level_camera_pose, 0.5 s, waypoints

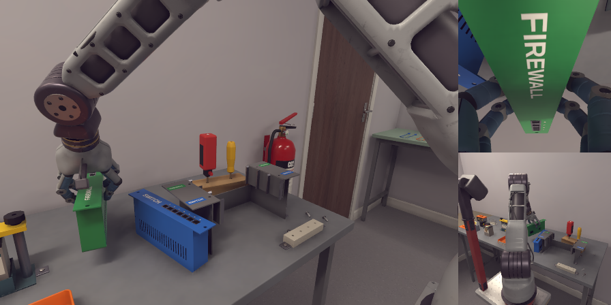R -297 241 514, -21 86 46, -91 0 -42, 36, tips 18 -25 146, 18 26 147, -18 26 146, -18 -25 146. Base. Camera 377, 1 27 96, 100 -3 0
R426560379479586546409500458036t500500500i500500500m500500500r500500500 B500500500

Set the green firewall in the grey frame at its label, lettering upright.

R429541379481588545407500462021t500524490i500465484m500467485r500533485
